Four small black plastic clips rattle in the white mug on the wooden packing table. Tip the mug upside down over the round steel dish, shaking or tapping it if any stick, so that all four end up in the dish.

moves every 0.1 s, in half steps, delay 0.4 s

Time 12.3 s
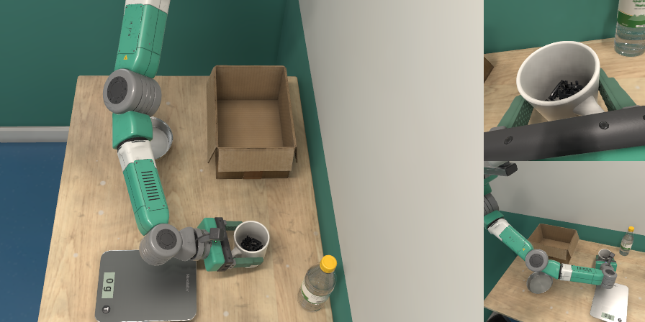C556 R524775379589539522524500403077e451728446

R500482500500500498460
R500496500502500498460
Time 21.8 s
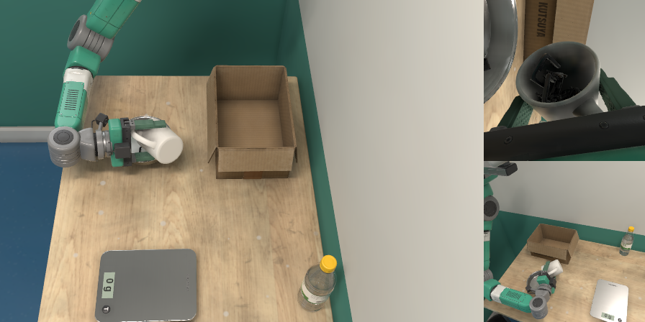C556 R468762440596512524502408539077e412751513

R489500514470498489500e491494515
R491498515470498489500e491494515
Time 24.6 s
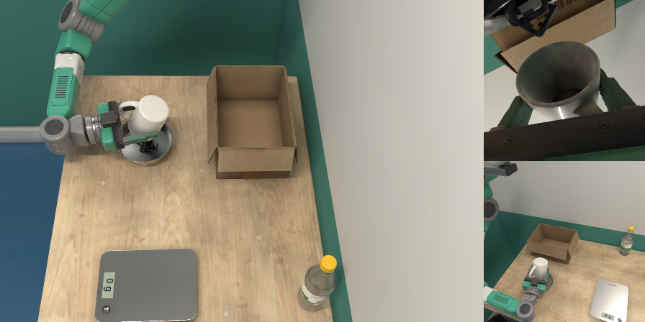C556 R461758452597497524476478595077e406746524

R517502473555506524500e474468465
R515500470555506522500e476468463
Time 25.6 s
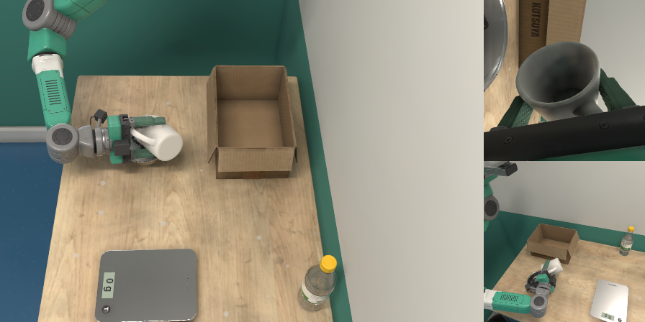C556 R468758439596513524506405530077e392730508

R492500501553512522500e488478498
R500502488553512522500e495484485
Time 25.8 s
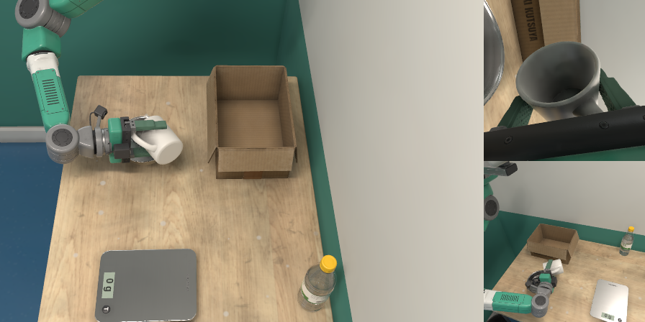C556 R468758438596516524514401510077e390725505

R515502472553512522500e504492468
R531500449553514522500e511494447
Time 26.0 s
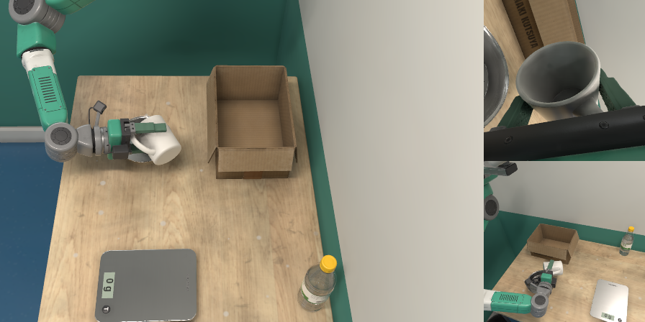C556 R467758439595518524521403489077e387721504

R543500430553516522500e522502433
R558498413551516523500e534500413
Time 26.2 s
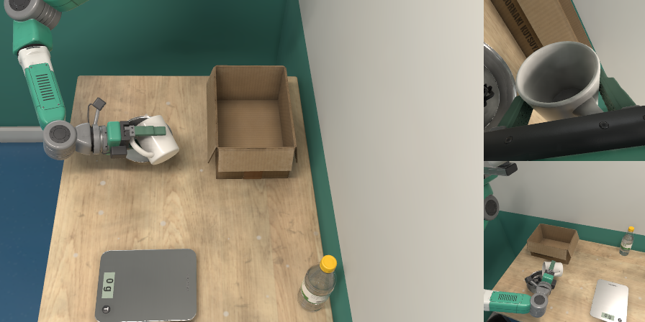C556 R466758439595521523528409470077e386718503

R572498401549516523500e546502400
R585498397545516520500e559504397
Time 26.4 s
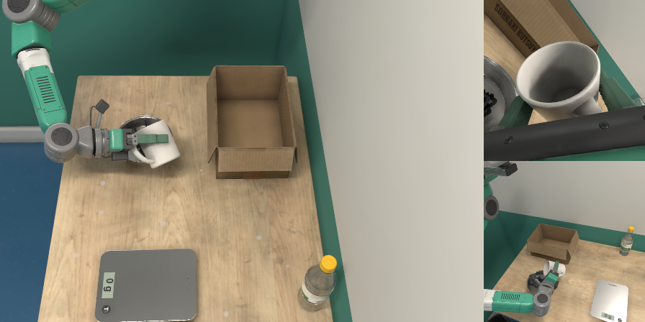C556 R468758435594524524533419452077e386717500

R591502398542516517500e569502396
R596506403536516516500e578504404
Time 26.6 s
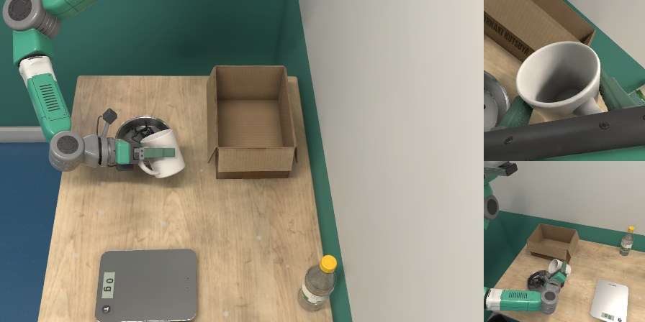C556 R473759427593527524535433435077e388717493

R599510408532516516500e583498407
R604514417528514515500e590500418
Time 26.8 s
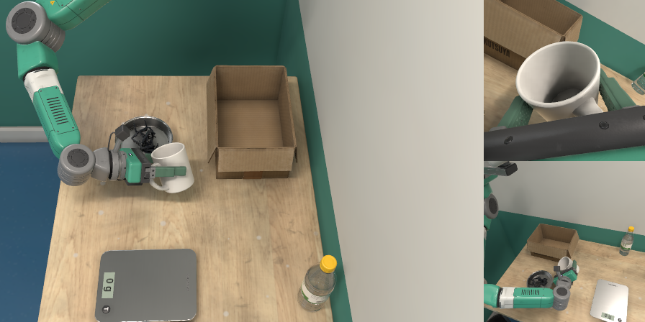C556 R480758417592530524537448423077e392716482

R603516423526514515500e599506424
R600518430526512513500
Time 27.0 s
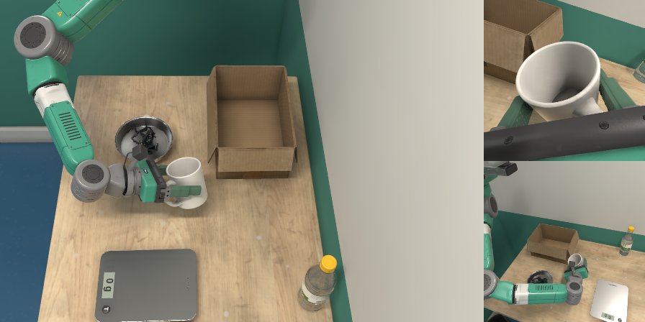C556 R490759407592532524535463414077e399717471

R592518439523512510500
R576526450517510509500e594506460
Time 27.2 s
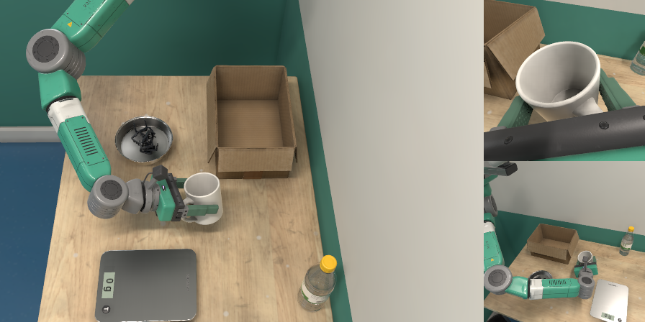C556 R500760397591534523533475409077e408717461

R560536462513508508500e588514473
R536546478509506506500e568518485
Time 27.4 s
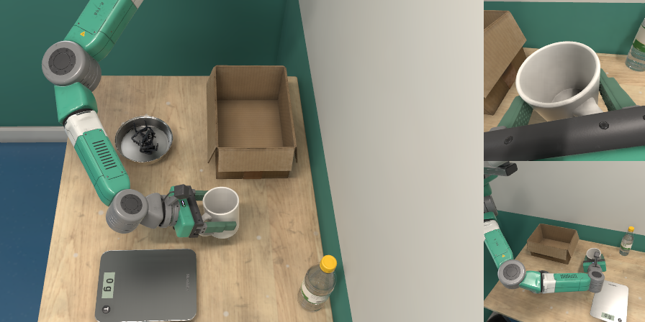C556 R510762390590536523530486406077e418717453

R516548489e546516494
R502542498
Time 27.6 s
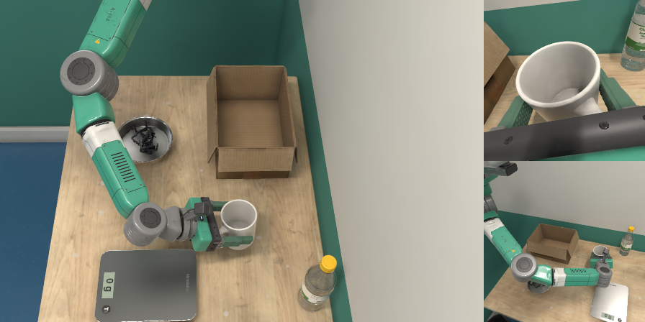C556 R519764384590537523527494404077e429717447

R500534500498500500500
R500522498
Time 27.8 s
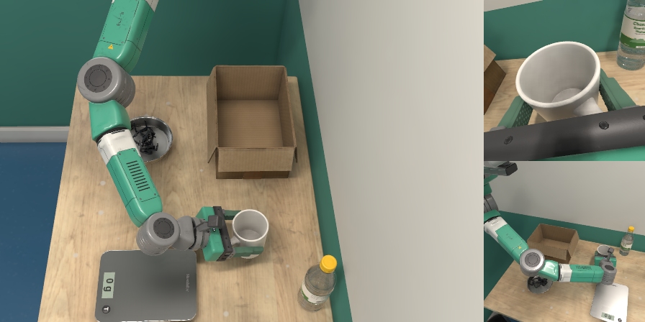C556 R525768380589539523525500403077e438718443

R500516498
hold
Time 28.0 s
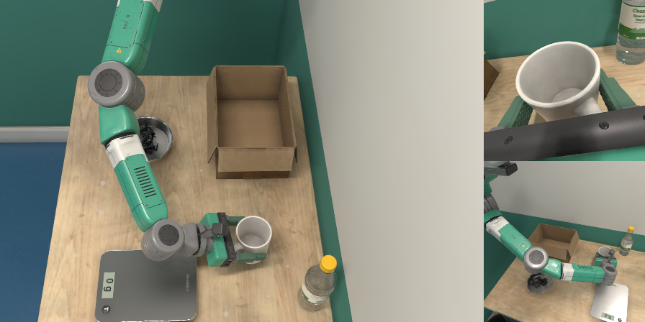C556 R526773380589539522524501403077e444720443

hold
hold
